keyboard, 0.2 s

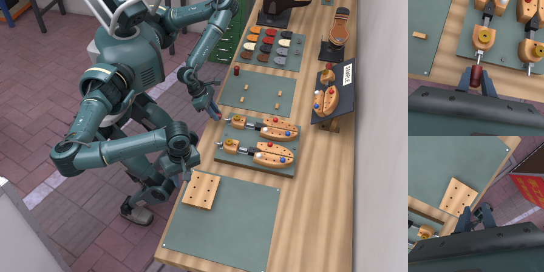R -75 928 656, 0 100 0, -88 0 -48, 26. L 44 1013 1031, 54 83 -15, -27 0 -96, 23. Base. Camera 1058, 0 74 67, 100 1 0

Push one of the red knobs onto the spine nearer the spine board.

L> a1 f6 s1 e1 l1 x9
